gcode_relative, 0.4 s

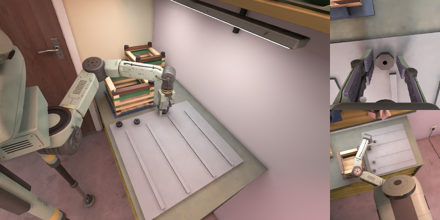R 737 103 32, 0 0 -100, 99 -12 0, 45. Base. Camera 357 -448 674, 41 59 -69, 87 -49 10

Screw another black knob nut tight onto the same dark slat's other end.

G91 G1 X-0.1 Y-0.1 Z-1.3 A0.0 B0.0 C0.0 S22.2
